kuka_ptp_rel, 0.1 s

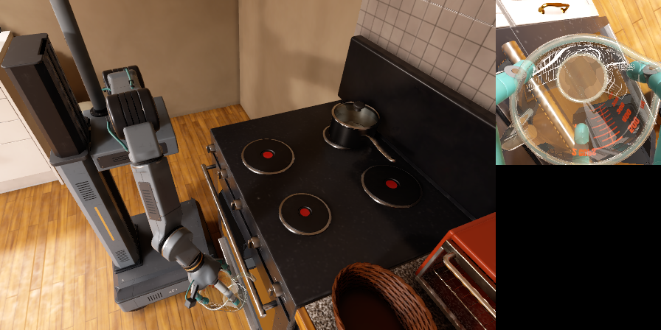R joints 87 66 84 56 28 92, 186 -627 787, 38 -27 -89, -36 84 -41, 97, tips 0 -55 147, 50 32 146, -45 31 147. Torso joints 577. Camera 113 -1005 1656, 26 67 -69, 93 -36 0

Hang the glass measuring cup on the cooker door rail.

PTP_REL {A1 -0.13, A2 1.51, A3 -1.14, A4 1.24, A5 0.65, A6 -1.59}
GRIP(81.4)
SET_thumb({thumb_x 1.0, thumb_y -0.8, thumb_z -0.1})
SET_middle({middle_x -0.9, middle_y 0.3, middle_z 1.0})
